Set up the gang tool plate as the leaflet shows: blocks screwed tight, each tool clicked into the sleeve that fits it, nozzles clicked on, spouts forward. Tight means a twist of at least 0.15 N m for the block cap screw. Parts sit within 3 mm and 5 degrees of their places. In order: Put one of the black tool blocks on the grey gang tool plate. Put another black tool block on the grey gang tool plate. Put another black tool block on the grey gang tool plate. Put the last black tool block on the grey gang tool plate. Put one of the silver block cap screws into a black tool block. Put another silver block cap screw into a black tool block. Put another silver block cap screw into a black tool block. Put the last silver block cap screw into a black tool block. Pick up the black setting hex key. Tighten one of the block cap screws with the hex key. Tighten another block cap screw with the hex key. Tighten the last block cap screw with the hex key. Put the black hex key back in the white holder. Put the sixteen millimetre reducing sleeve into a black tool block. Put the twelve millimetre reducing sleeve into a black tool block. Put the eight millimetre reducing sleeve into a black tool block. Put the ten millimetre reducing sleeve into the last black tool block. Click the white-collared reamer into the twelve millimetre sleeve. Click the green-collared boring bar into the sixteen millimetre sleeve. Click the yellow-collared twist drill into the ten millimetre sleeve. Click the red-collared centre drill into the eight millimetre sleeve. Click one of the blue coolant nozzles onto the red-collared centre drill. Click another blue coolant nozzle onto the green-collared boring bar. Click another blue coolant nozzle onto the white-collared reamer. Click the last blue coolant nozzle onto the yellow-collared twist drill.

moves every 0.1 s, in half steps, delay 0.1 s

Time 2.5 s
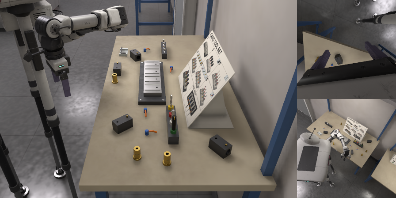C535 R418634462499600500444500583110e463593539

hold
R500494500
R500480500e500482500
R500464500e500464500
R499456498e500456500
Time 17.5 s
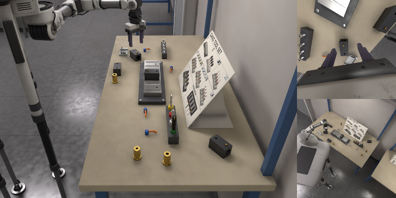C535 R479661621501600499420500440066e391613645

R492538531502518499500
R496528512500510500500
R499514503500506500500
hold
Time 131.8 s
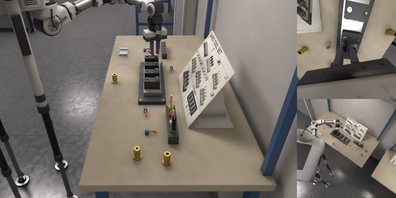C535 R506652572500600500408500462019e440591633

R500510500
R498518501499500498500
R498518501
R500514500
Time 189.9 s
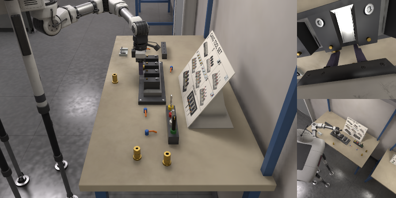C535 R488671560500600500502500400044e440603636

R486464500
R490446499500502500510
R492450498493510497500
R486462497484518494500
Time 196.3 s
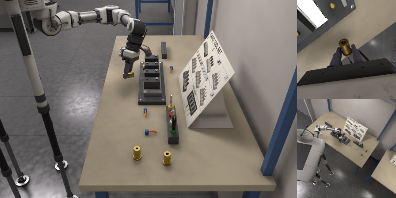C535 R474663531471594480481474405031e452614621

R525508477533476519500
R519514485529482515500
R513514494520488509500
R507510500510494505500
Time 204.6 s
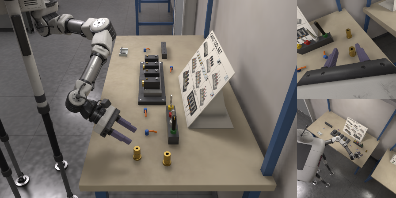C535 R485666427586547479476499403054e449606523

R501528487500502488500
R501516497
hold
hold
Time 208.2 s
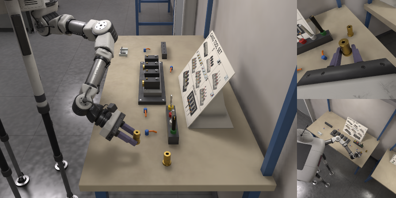C535 R489667436580557479477496403031e456601536

R485460611503498531500
R486468616503496531500
R486472616503496531500e516464618
R484476617503498531500e508468621
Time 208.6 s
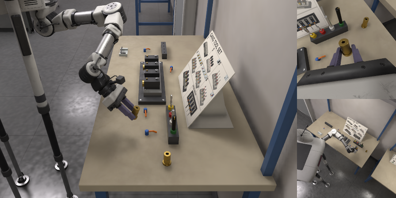C535 R486658461565574481479493402031e462592561

R485480618503498531500e500476623
R485484618503496531500
R485484618503496531500
R484486619503496531500
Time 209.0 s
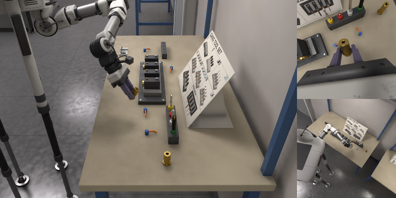C535 R483654486546587484483491402031e461588588

R485488621504496533500
R486492620506496532500
R486494620505496530500
R485494621503496531500
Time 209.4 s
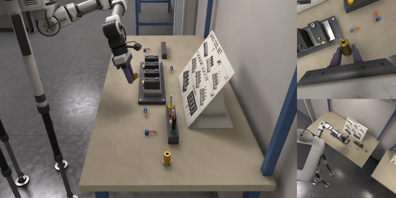C535 R480652512526596488488490401031e454589612

R485496621504496533500
R486500620506496532500
R489502621506496532500
R489504621506496532500e451524564
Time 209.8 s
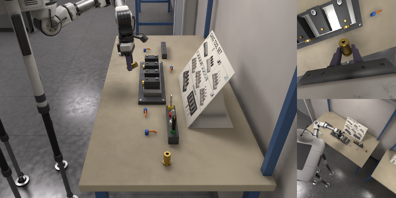C535 R477652539503600491493492401031e443592631

R489508621506496532500
R492514621506496532500
R494520617506496532500
R499528610507498529500
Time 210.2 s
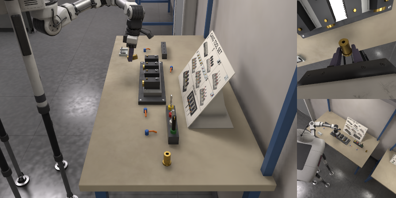C535 R475654565480598495498494400031e433597642

R502536600507498526500
R508540576506498525500
R511542550506498520500e510510494
R510536527503498512500e514498489
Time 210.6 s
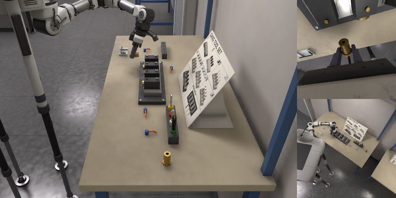C535 R477662584462592499500498400031e432600644

R508524512502498506500e509494492
R505510504e507494493
hold
hold
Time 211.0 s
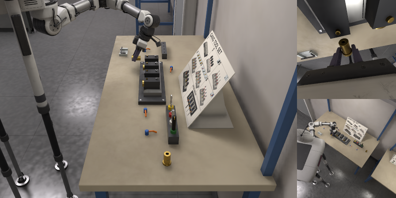C535 R478667587458591499501500400031e433599642

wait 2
R506506498500502500500
R513512499
R517514501
R515512502
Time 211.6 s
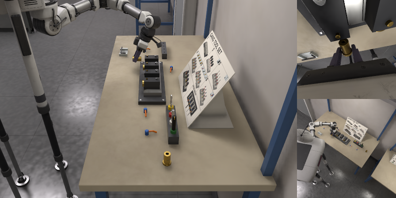C535 R480668586458591500500500400031e435601641

R513508501500502500500
R512502500
R509500499
R507500500
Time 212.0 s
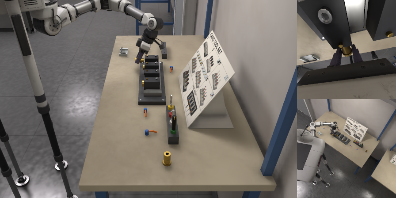C535 R483670586458591500499500400031e436602640

R508498502
R507498500
hold
hold
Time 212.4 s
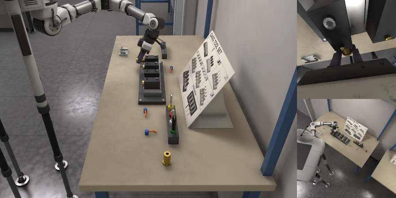C535 R484670587458591500499500400031e437602639

hold
R504500500
hold
R507500500501500497500
R509500499501500494500
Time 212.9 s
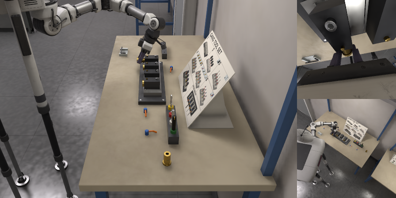C535 R485670587458591500499500400031e437602639

R511498498500500486500
R512496500499500472500
R512496500499500465500
R511496498501500464500
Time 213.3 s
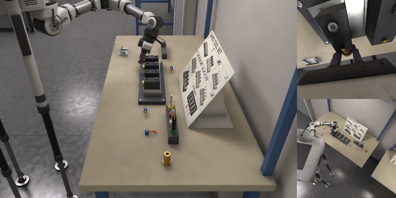C535 R487670587472596500499500400032e433599643

R509496499500500467500
R509496499498500468500
R506496498499500477500
R504496500500500486500
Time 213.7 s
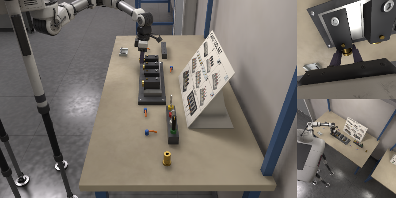C535 R489670587496600500500500400032e426597648

hold
hold
hold
R500500500500500500513
hold
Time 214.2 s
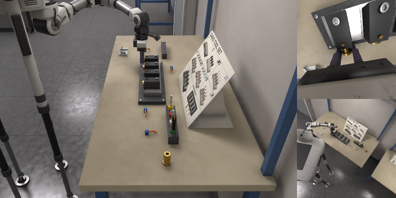C535 R490669587500600501500501400031e425597648

hold
hold
hold
R500500500
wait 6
R496500500
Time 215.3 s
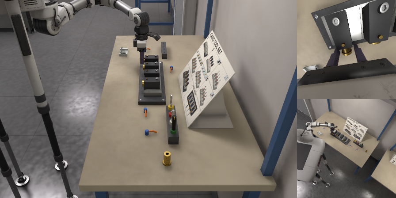C535 R490669587500600501500501400044e425597648

R489500502
R484500501
R478500500
R473502503
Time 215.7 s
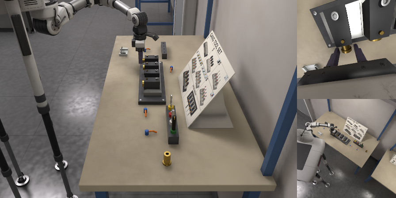C535 R486669587500600501500501400044e423597649

R473504510
R481506522
R492508529
R507510526
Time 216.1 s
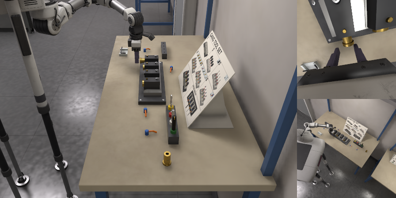C535 R482671591500600501500501400044e418597652

R521506518
R525502510
R527502504
R522502500
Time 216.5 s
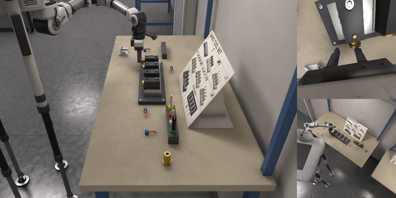C535 R487672594500600500500500400044e420598652

R516500499
hold
hold
R497496499
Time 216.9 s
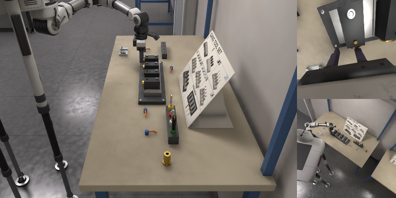C535 R489672594500600501500501400044e421598651

R490488499
R488476500
R491464501
R493452500
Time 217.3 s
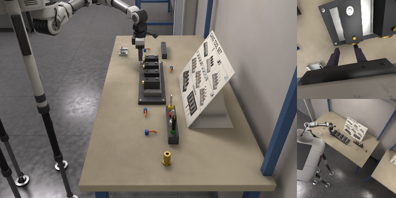C535 R487667594500600501500501400044e419595651

R496444500
R498444501
R498448501
R500462500
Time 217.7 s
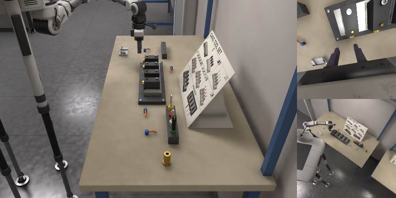C535 R486654594500600500500500400044e417589651

R500478500
hold
R500498500
hold
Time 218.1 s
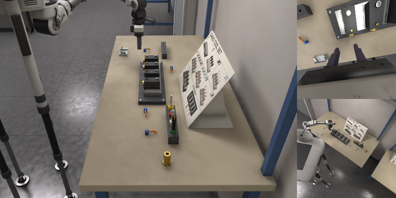C535 R486652594500600500500500400044e416588651

hold
B500498500
B499494500
B497487500
B495481499
B494475499
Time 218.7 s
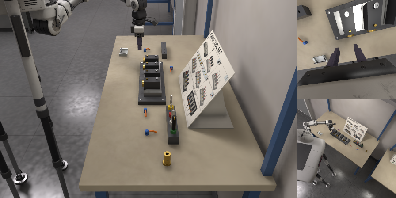C535 R487652590500600500500500400044e418588646

B493470499
B492465500
B491463499
B491461499
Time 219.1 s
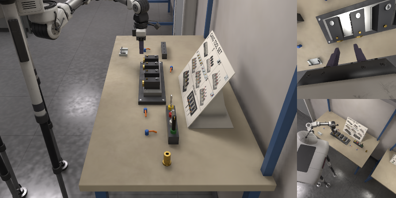C535 R490652576500600500500500400044e421588631

B491460499
B491460499
B491461499
B492464499
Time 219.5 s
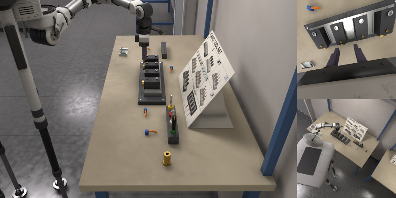C535 R494652557500600500499500400044e426588613

B493468500
B494472500
B495477499
B496483499
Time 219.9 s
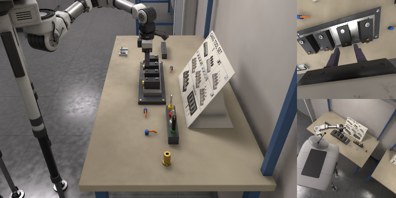C535 R498652544500600501499501400044e429588600

B497490500
B499496500
hold
hold
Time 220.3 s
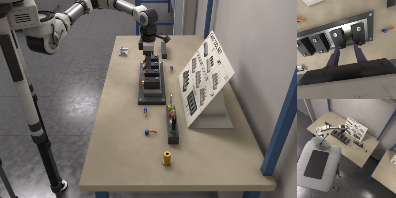C535 R498651539500600501499501400044e429588597

hold
hold
R501500487503498498510
R504500469506494494500
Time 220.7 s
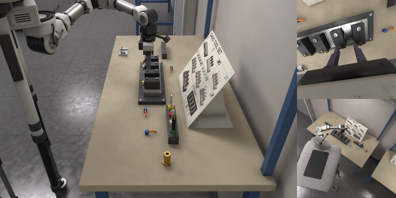C535 R499652539501600501500501400044e430587597

R509498440510490489500
R510498415514486484500
R513498402516482480500e572490445
R515498393517482478500e584500430
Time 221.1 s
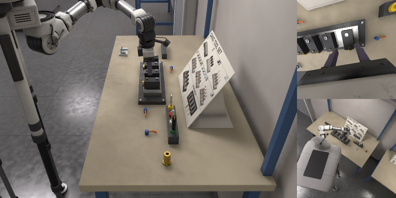C535 R501651522511599511511510401054e441583588

R516500390517482478500e586492415
R516500390515482476500e587508406
R516500390515482476500e584514397
R516502390514482474500
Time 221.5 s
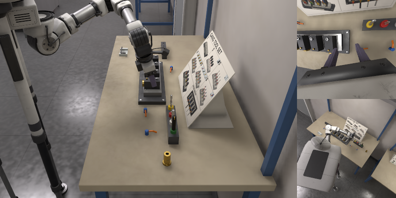C535 R504651497525593526527519406054e460584567

R516502390514482474500
R515502389512482474500
R513504390512484474500
R514506392512484474500e526498355
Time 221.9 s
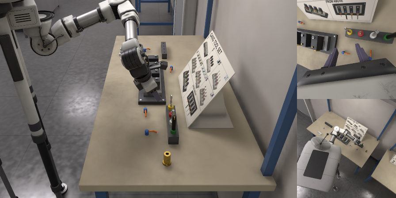C535 R507652473538584539543521412054e471583537

R516506390511486472500
R515508389511486472500
R513512390510486470500
R513516390510488470500
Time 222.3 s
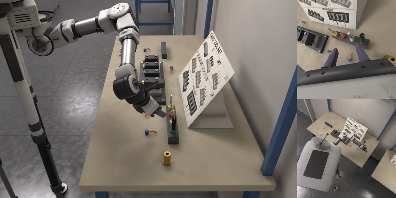C535 R509654449549571551558517420054e472587505

R511520391510490470500e467530351
R512524393510490470500e453536355
R512530400507490470500
R511540413508492471500
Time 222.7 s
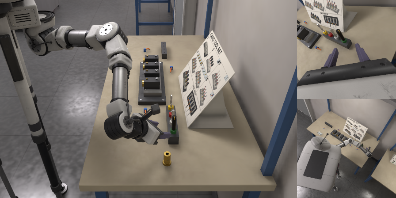C535 R512659426558555560568508427054e463597474

R509546435507494477500
R506546458504496481500
R505536478503498486500
R505526492
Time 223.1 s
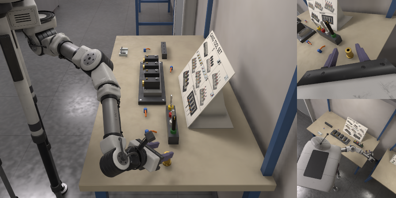C535 R512668415563543565572501430054e452611458

R504514500501502497500
hold
R500502500500500500500
hold
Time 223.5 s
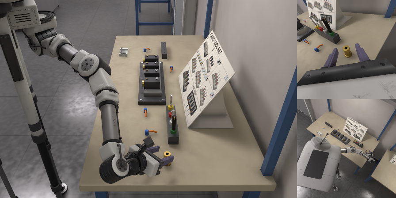C535 R513669415564542565571500430054e451613458

hold
R501500502
hold
hold
R503514508
